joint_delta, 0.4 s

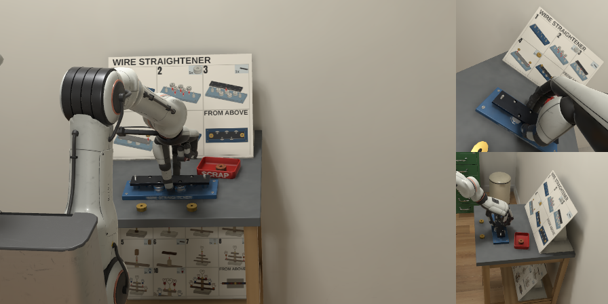R joints 7 12 112 20 21 -37, 679 -24 45, 6 2 -100, 100 7 6, 40, tips 21 35 177, 33 96 178, 8 96 178, -14 60 80, -31 59 72. Torso joints 362. Camera -1057 -428 994, 89 13 -45, 12 -99 -4

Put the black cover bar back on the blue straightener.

R496480497453521544506t500497500i500503500m500503500r500500501l501499501
